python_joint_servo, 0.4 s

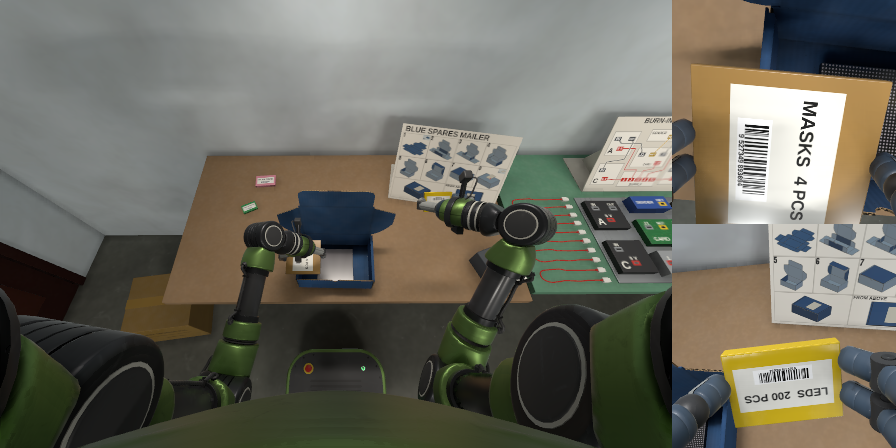R joints 24 -5 140 55 -102 79, 490 -260 1202, 71 -1 -71, 0 -100 0, 64, tips 0 -41 145, 12 40 147, -12 41 146. L joints -9 -9 111 37 -85 97, 446 103 965, 21 1 -98, 0 -100 -1, 104, tips 0 61 146, 12 -60 147, -12 -60 147. Torso joints 781. Base. Head 0 60. Camera 99 0 1770, 50 0 -87, 0 -100 0
right.servo_j([0.411, -0.093, 2.445, 0.963, -1.783, 1.371])
right.gripper.move(0.064)
right.move_thumb(0.000, -0.041, 0.145)
right.move_index(0.012, 0.040, 0.147)
right.move_middle(-0.012, 0.041, 0.146)
left.servo_j([-0.153, -0.154, 1.945, 0.649, -1.488, 1.691])
left.gripper.move(0.104)
left.move_thumb(0.000, 0.061, 0.146)
left.move_index(0.012, -0.060, 0.147)
left.move_middle(-0.012, -0.060, 0.147)
torso.move(0.781)
base.move(0.000, 0.000, 0.000)
head.move(-0.001, 1.049)

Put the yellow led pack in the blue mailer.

right.servo_j([0.411, -0.094, 2.446, 0.964, -1.783, 1.371])
right.gripper.move(0.050)
right.move_thumb(0.000, -0.029, 0.143)
right.move_index(0.012, 0.028, 0.146)
right.move_middle(-0.012, 0.030, 0.145)
left.servo_j([-0.385, -0.014, 1.701, 0.608, -1.327, 1.865])
left.gripper.move(0.090)
left.move_thumb(0.000, 0.049, 0.148)
left.move_index(0.012, -0.051, 0.149)
left.move_middle(-0.012, -0.052, 0.149)
